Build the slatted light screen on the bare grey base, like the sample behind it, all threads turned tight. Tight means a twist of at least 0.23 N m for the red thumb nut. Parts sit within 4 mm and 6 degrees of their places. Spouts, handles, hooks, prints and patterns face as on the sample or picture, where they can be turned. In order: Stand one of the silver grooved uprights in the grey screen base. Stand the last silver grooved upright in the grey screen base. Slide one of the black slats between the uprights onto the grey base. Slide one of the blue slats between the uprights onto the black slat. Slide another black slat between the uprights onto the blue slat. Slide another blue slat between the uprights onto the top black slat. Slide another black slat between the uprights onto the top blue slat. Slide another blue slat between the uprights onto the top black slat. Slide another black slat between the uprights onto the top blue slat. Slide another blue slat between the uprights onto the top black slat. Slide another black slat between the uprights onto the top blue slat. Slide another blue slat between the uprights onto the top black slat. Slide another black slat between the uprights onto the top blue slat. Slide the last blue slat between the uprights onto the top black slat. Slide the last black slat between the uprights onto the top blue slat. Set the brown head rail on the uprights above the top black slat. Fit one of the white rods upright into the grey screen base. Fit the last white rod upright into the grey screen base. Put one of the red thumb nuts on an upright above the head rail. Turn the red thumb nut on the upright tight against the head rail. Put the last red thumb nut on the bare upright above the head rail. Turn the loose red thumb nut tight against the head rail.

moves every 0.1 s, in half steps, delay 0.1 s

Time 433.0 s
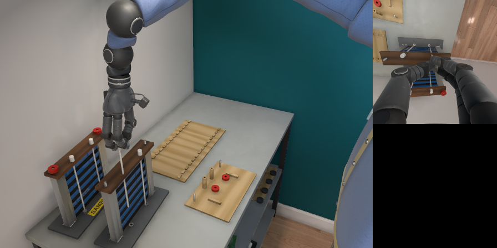C531 R444636446492599490461488409000t500488675i515498673m485514678e534512516

R501576496e482552503
R502560498e486544503
R502540498e490532502
R501520496
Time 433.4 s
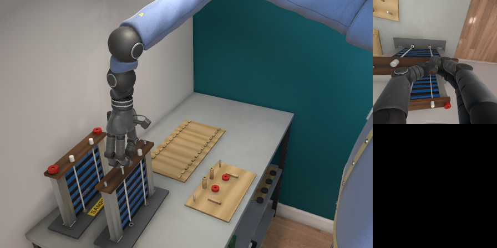C531 R444650446492599490461488409000t500488675i515498673m485514678e530522516

hold
hold
hold
R502502498
R502508498
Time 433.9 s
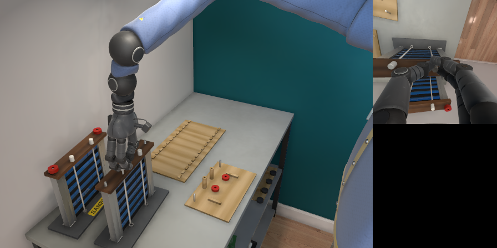C531 R444653446492599490461488409000t500488675i515498673m485514678e529524517

R502510498
R502508498
R501506496502500500500
R501506496
